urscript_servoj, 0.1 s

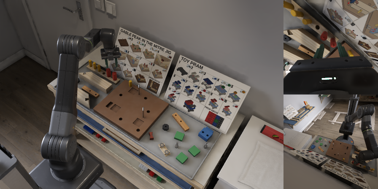R joints -28 57 53 0 71 -17, 673 246 138, 0 0 -100, 70 -71 0, 45. Torso joints 470. Base. Camera -173 -611 1226, 53 39 -75, 59 -80 0
servoj([-0.4817, 0.9894, 0.9173, -0.0042, 1.2349, -0.2971])
rq_move(150)
set_torso([0.470])
set_base([0.000, 0.000, 0.0000])

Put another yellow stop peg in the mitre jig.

servoj([-0.5466, 1.0365, 0.8303, -0.0011, 1.2728, -0.2339])
set_base([0.000, 0.000, 0.0001])
